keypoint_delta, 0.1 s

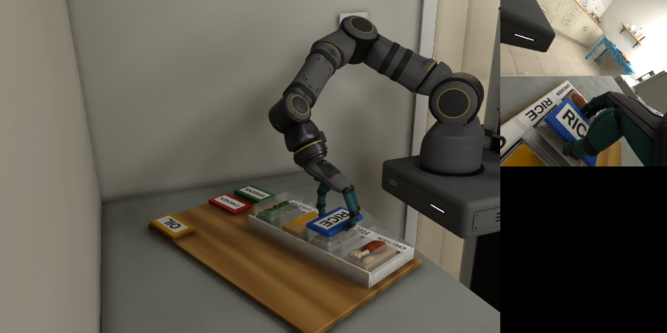R 145 384 760, 0 100 0, 65 0 -76, 52, tips 13 6 105, 17 70 105, 4 70 105. Base. Camera 467, -2 34 94, 100 5 0

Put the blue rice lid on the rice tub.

R499503499498501504504501497t500499500i500501500m500501500
